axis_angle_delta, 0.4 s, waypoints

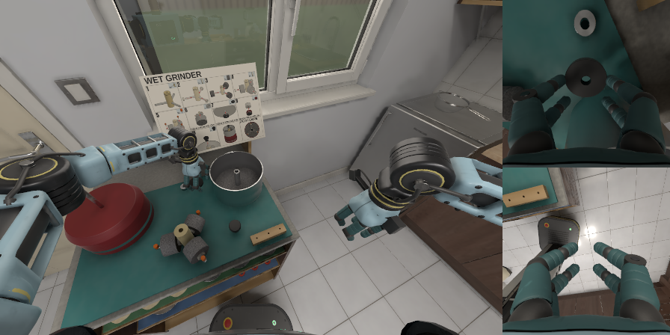R 306 -257 1040, 0 -1 -100, 18 -98 1, 21, tips 19 -19 131, 19 18 131, -19 18 131, -19 -18 131. L 564 206 897, 0 -2 -100, 97 -25 1, 53, tips 19 34 131, 19 -35 131, -19 -32 131, -19 33 131. Base. Camera 134 -2 1444, 68 -1 -73, -1 -100 0

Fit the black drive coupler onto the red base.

right position: -0.1 0.0 0.0; rotation: -0.44 -0.90 0.04 0.1; gripper: 2.0; thumb: 0.0 -0.1 0.0; index: 0.0 0.0 0.0; middle: 0.0 0.0 0.0; ring: 0.0 0.0 0.0
left position: -9.5 1.5 9.3; rotation: 0.00 0.01 -1.00 27.2; gripper: 3.7; thumb: 0.0 -0.6 -0.1; index: 0.0 1.0 -0.1; middle: 0.0 0.6 -0.1; ring: 0.0 -0.6 -0.1
base: 0.0 0.0 0.0
